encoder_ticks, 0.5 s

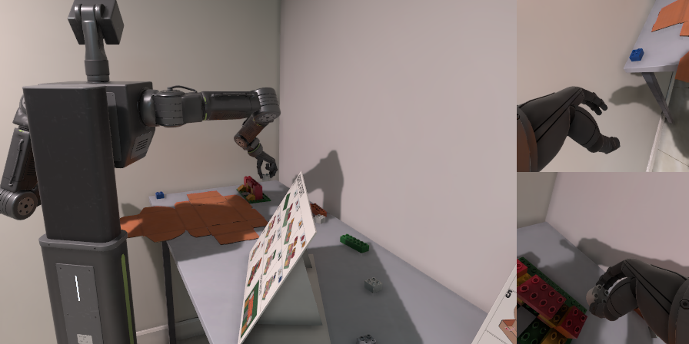R joints 93 58 -123 92 50 -67 112, 545 -420 106, 1 0 -100, 51 -86 0, 25, tips 13 19 104, 20 57 105, 6 57 105, -8 36 47, -18 35 43. L joints -24 14 -6 140 1 -78 14, 341 199 68, 0 0 -100, -100 0 0, 49, tips 13 -8 104, 20 -70 106, 5 -70 105, -8 -34 55, -18 -33 50. Torso joints 758. Base. Camera -1030 -655 570, 95 16 -27, 17 -99 0
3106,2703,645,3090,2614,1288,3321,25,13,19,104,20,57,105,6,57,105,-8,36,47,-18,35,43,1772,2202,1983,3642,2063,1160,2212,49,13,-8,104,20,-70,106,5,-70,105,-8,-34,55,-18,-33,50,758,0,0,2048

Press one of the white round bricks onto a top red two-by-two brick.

3088,2684,651,3141,2604,1238,3394,10,15,35,100,19,47,103,5,51,103,-8,36,47,-18,34,43,1771,2202,1984,3642,2063,1161,2212,49,13,-9,104,20,-70,106,6,-70,105,-9,-34,55,-18,-33,50,758,0,0,2048
